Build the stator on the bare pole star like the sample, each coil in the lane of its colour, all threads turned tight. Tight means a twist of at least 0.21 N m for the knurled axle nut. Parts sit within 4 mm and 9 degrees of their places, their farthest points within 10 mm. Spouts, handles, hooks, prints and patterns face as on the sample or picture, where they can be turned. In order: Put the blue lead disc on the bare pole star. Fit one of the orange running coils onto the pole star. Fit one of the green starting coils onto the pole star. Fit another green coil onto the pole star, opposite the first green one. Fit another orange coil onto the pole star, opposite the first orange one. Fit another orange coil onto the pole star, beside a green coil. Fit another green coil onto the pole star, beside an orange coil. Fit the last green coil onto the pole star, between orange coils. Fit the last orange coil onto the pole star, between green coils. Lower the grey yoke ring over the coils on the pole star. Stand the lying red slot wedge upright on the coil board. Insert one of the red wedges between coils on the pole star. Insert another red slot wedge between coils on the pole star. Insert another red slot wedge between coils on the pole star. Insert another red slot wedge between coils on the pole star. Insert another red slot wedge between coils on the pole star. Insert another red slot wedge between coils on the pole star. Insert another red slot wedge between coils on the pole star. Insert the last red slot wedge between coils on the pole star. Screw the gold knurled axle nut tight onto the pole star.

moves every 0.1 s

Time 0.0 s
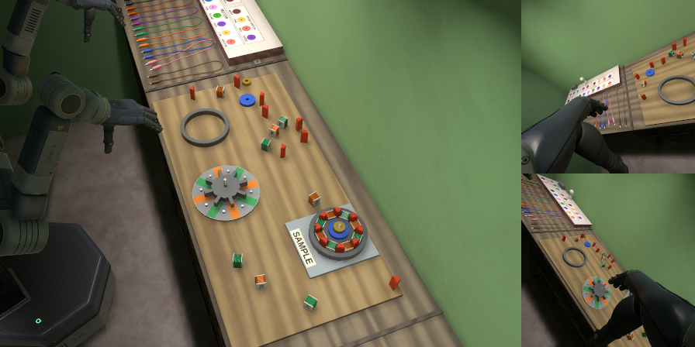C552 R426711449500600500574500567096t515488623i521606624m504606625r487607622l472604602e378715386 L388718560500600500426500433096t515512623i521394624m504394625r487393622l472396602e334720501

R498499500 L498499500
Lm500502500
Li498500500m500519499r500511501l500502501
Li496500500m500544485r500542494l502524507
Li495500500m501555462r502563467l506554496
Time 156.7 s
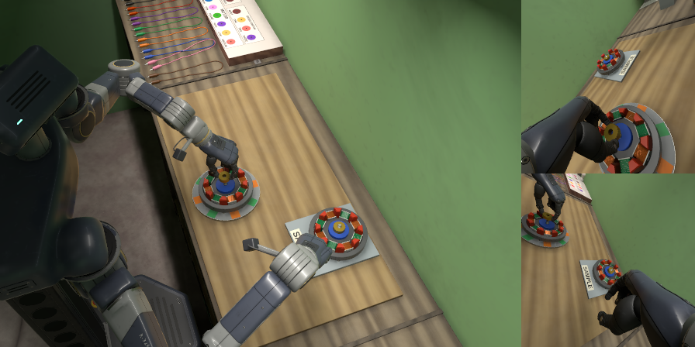C552 R526750385500600500543500590012t515528624i515567625m506544574r490540566l479539560e468730310 L477773469500600500402500518015t515474624i515434626m507455563r490457556l478458551e402740533

hold
hold
L500501500t500486497
L500503501499500501500
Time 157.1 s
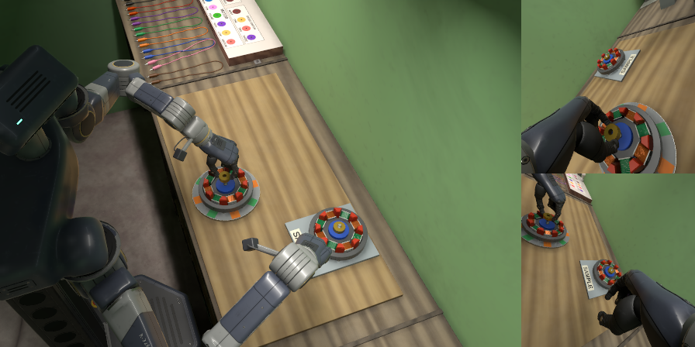C552 R525750385500600500543500590012t515528624i515567625m506544574r490540566l479539560e468730310 L477774469500600500402500518015t515474624i515434626m507455563r490457556l478458551e402740533

L500505501
R499499501 L499506500
L499507500
L499508500
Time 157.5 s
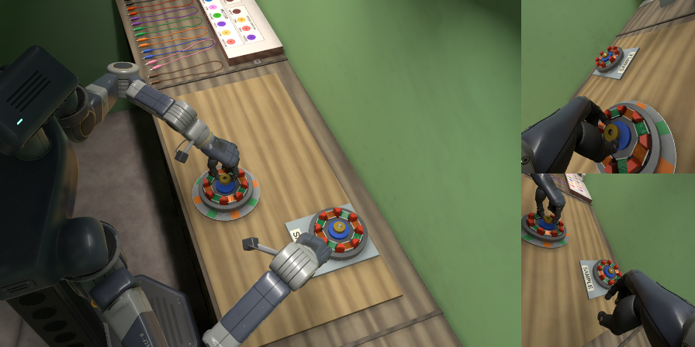C552 R526750386500600500543500590012t515528624i515567625m506544574r490540566l479539560e468730310 L478777469499600499402499518015t515475624i515434626m507455563r490457556l478458551e401742533

L499507500
L499504500500502500500
L499501500500511500500e496493504
L498501500500523500500e493484508
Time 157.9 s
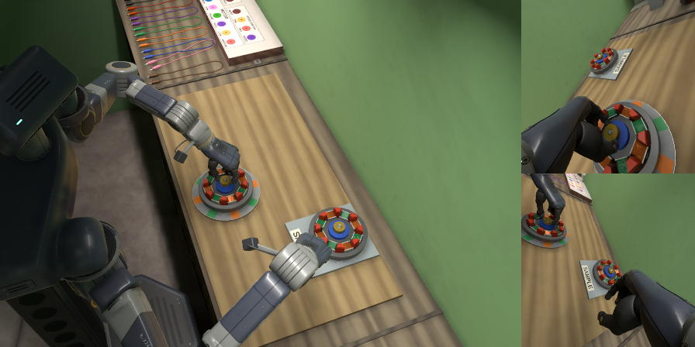C552 R526750386500600500543500590012t515528624i515567625m506544574r490540566l479539560e468730310 L478779469499600499403499525015t515475624i515434626m507455563r490457556l478458551e400742533

L498501500500534500500e495479509
L499500500500540500500
L499500500500543500500
L499500500499545500500
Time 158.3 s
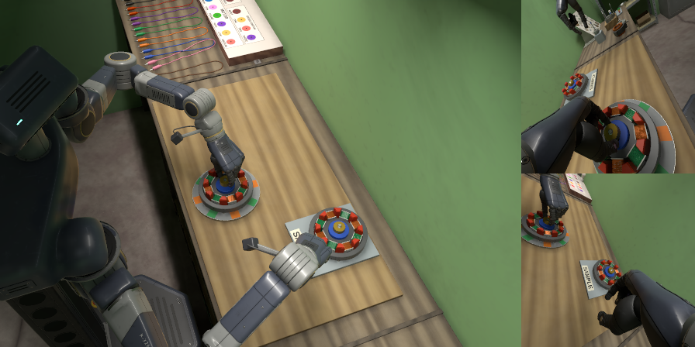C552 R526750386500600500543500590012t515528624i515567625m506544574r490540566l479539560e468730310 L478779469498600500439499579015t515474624i515434626m507455563r490457556l478458551e401735536

L499500500499543500500
L499500500500536500500
L498500499500526500500e520497494
L498500500500513500500
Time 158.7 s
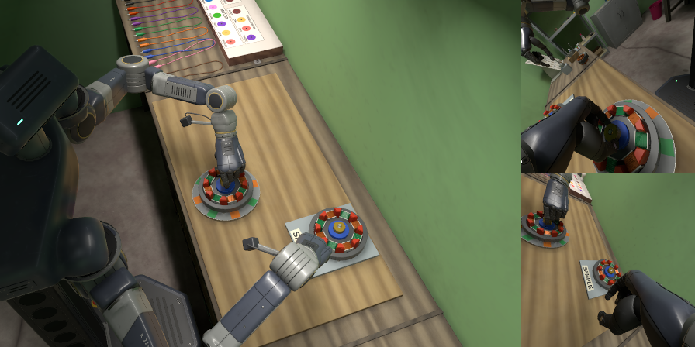C552 R526750386500600500543500590012t515528624i515567625m506544574r490540566l479539560e468730310 L477779469499600500480499598015t515474624i515434626m507455563r490457556l478458551e410736533

hold
L499500500
hold
Lt500491498i502509498
L499499500t500499500i500502500
Lt500501500i500499500
Lt500502500i500498500
L498499501502500500500t500503500i500497500
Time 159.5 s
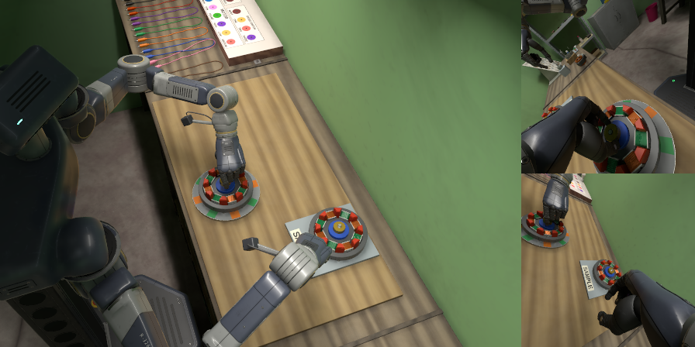C552 R526750386500600500543500590012t515528624i515567625m506544574r490540566l479539560e468730310 L477778469498600501483499599018t515476625i515432626m507455563r490457556l478458551e411735533

L496498504508499501500t500505500i500494500m500500502r500501501l500501501
L494497506513499501500t500503500i500494500m500501506r500501502l500500503
L493496507514499501500i501496499r500502506l500501504
L491497508512498501500i501500499m499500506r500501504l501502506
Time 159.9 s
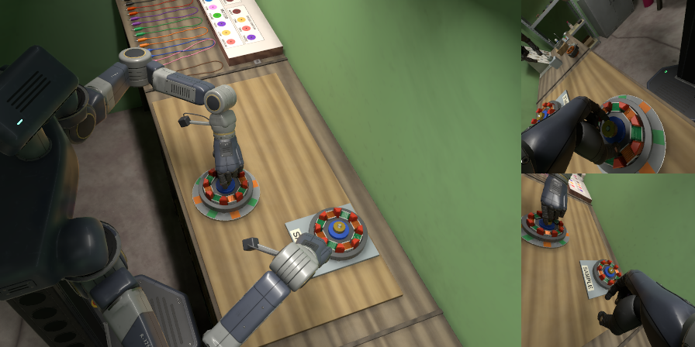C552 R526750385500600500543500590012t515528624i515567625m506544574r490540566l479539560e468730310 L476777471497599517482483597027t515480625i514420626m507456568r490458558l478459554e413729533

L487499507507497501500i501505499m499500506r500501506
L486500508502496501500i501509499r500501505l501500502
L488500510500495500500i501512499r500501503l500500502
L493500510500494500500i501512499m500500501r500500502e488498505
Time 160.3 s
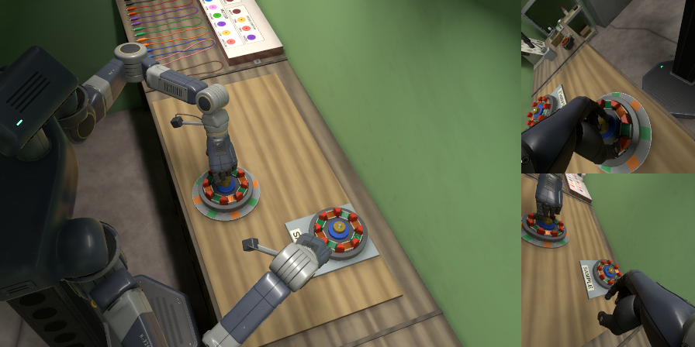C552 R525750385500600500543500590012t515528624i515567625m506544574r490540566l479539560e468730310 L470777474495597522477477595026t515480625i515422625m506456574r490460565l478460558e409727535

L500500509500494500500i500509500e493498503
L505500508500495500500i500501501r500500501l501501501e498499501
L509499507500495500500i499498501e503499499
L512499505500495500500i499495501e506499498
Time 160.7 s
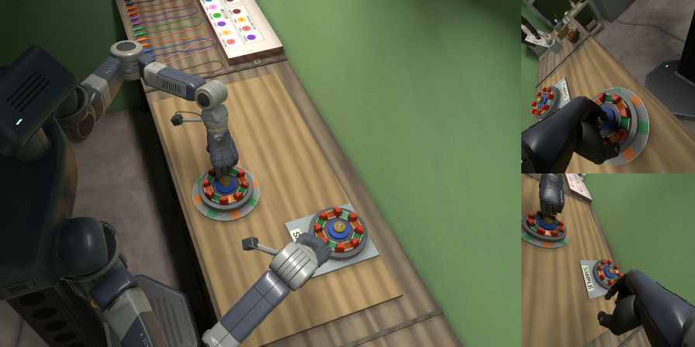C552 R525750386500600500543500590012t515528624i515567625m506544574r490540566l479539560e468730311 L472777478492597522469477592021t515480625i517432625m506456574r490460566l479461560e408726536

L515500502500495499500i498493501e509499497
L516501499500495499500i498491501
L513501495500494500500i497488501
L509501492500494500500i497487501
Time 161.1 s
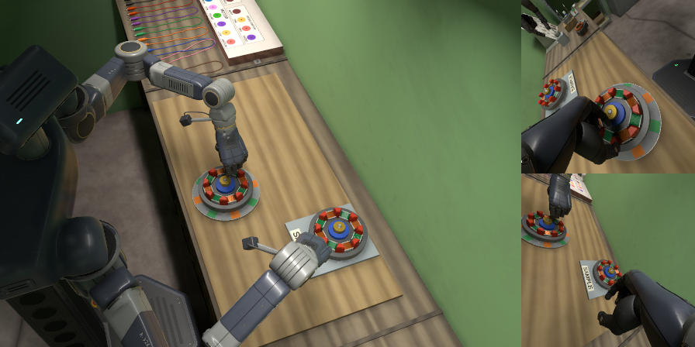C552 R526750386500600500543500590012t515528624i515567625m506544574r490540566l479539560e468730311 L478777479491597521462477589021t515480625i515432625m506456574r490460566l479461560e412725535

L503500490500495499500i498488501
L498500489500496499500
L493500490500495500500i501503500
L489500491500495500500i501505500
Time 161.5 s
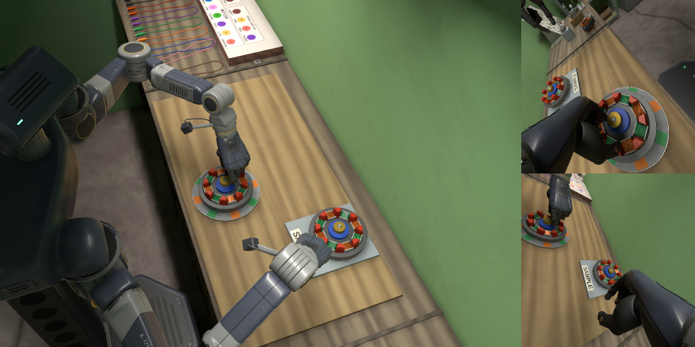C552 R526750385500600500543500590012t515528624i515567625m506544574r490540566l479539560e468730310 L478777474490597520455477586027t515480625i513421626m506456574r490460566l479461560e413726534

L485500493500495500500i502506500
L481500494499495501500i502508499e490498504
L479500497500496501500i503512499
L481501502501496500500i503514499
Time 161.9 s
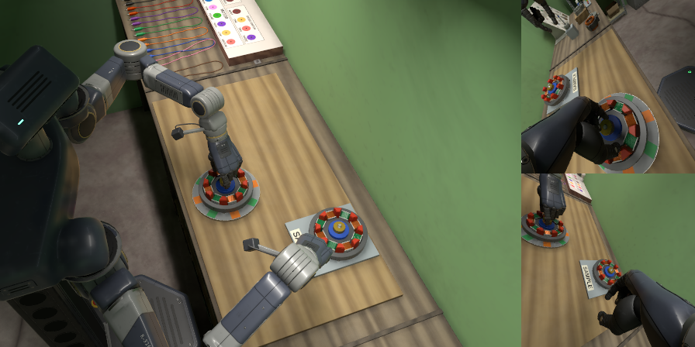C552 R526750385500600500543500590012t515528624i515567625m506544574r490540566l479539560e468730310 L472777471488597519448478583028t515480625i514418626m506456574r490460566l479461560e409725536

L487501506500495500500i502515498
L492500509500495500500i501512498
L497500509500495500500i500503500
L501500509500495500500i499496501
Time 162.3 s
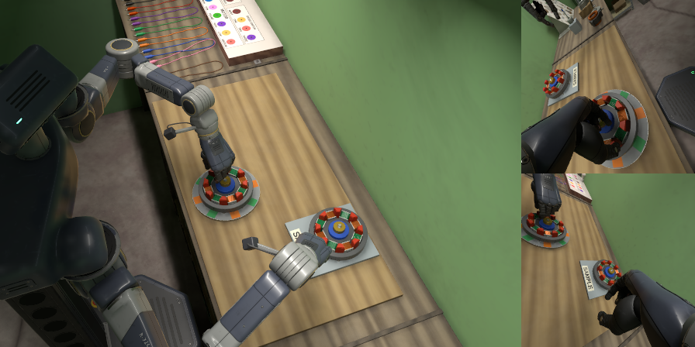C552 R525750386500600500543500590012t515528624i515567625m506544574r490540566l479539560e468730311 L468777474487597518442478578021t515480625i517433624m506456574r490460566l479461560e404725537

L505499509500495500500i499494501
L509499509500495500500i498494501
L514500508500494500500i498492501
L516501505500494500500i497490501
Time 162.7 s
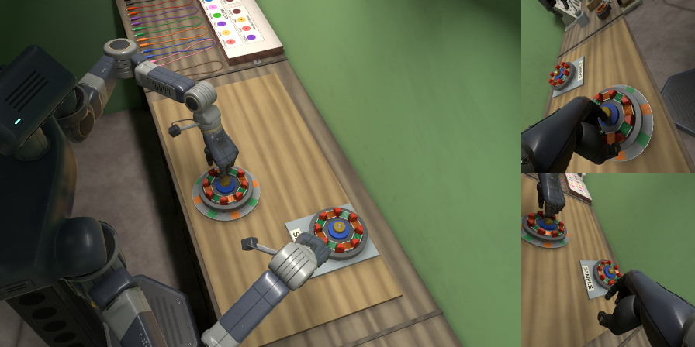C552 R525749386500600500543500590012t515528624i515567625m506544574r490540566l479539560e468730311 L471777478485597517436477574020t515480625i517435624m506456574r490460566l479461560e404725537

L515501501500495499500i497487501e511496497
L511501496500495499500i497486501
L506500492500495500500i498488501
L501499490501495500500
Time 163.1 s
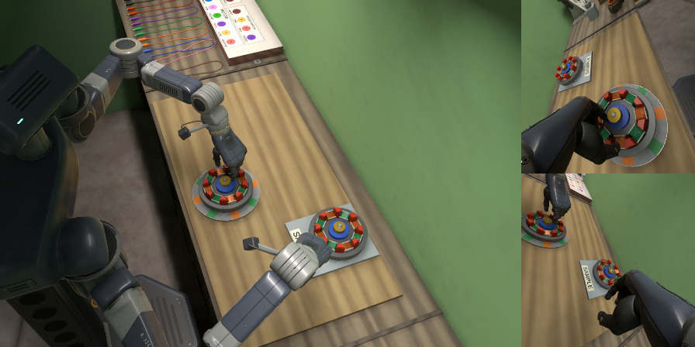C552 R526750386500600500543500590012t515528624i515567625m506544574r490540566l479539560e468730310 L477778477484597515431478568026t515480625i514421625m506456574r490460566l479461560e407724536

L496499489501495500500i501503500
L493500489500495500500i502506500
L489500489500495500500i502507500
L484500488500496500500i502509500
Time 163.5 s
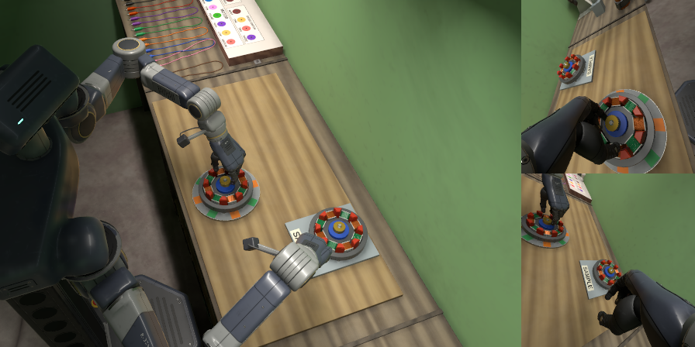C552 R526750386499600500543500590012t515528624i515567625m506544574r490540566l479539560e468730310 L475777472483597515425478562028t515480625i513418626m506456574r490460566l479461560e409724536

L481500490500496500500i503512500
L481501495500496501500i503515499
L485501502500495501500i502516498
L489500506500495500500i501513498e491496503
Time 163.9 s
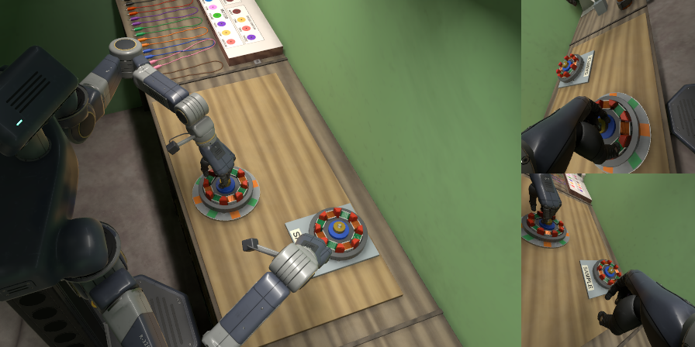C552 R525750385500600500543500590012t515528624i515567625m506544574r490540566l479539560e468730310 L469778469482597513421478557023t515480625i516429625m506456574r490460566l479461560e406724537

L494500508500495500500i500503499
L498500509500495501500i499496501
L502500510500495500500i499494501
L506500512500495500500i499494501
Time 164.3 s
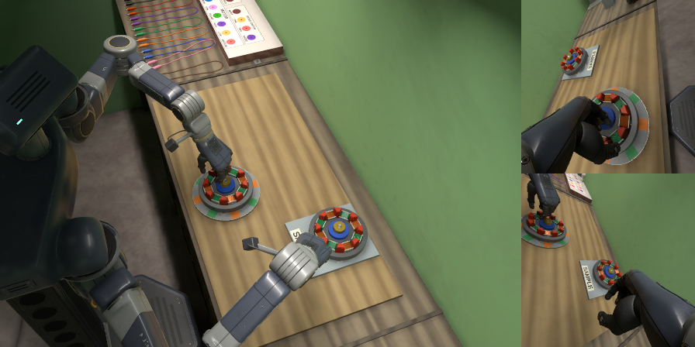C552 R525750386500600500543500590012t515528624i515567625m506544574r490540566l479539560e468730311 L467778472481597512417478551021t515480625i517433625m506456574r490460566l479461560e402723538

L510500513500495500500i498492501
L512501511500494500500i497490501
L513501507501494500500i497487502
L512501501501495500500i497486502
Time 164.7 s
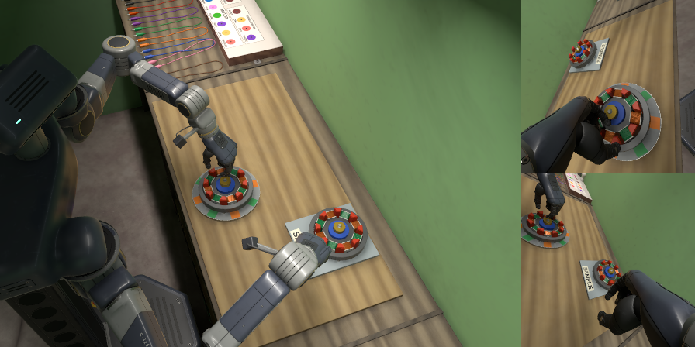C552 R525750386500600500543500590012t515528624i515567625m506544574r490540566l479539560e468730311 L472778477479597510413477544021t515480625i515431625m506456574r490460566l479461560e403723538

L509500495500495499500i498488501
L505499492500495499500i500497500
L500499489500495500500i501504499
L497500487500495500500i501506500
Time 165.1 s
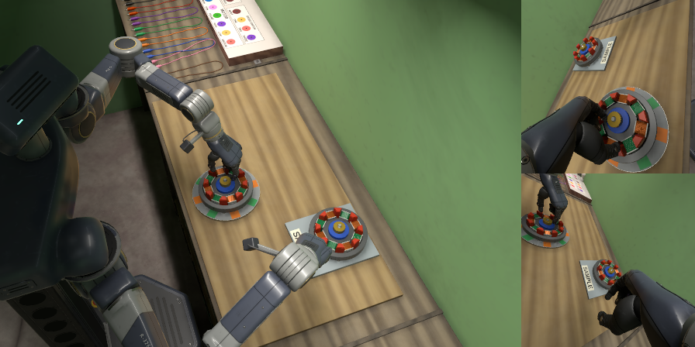C552 R526750386500600500543500590012t515528624i515567625m506544574r490540566l479539560e468730310 L475778474479597509410477537027t515480625i514421626m506456574r490460566l479461560e407723536

L493500485500496500500i501506500e510496497
L489500483500496500500i502507500
L485500484500496501500i503511499
L483501489500496501500i503515499
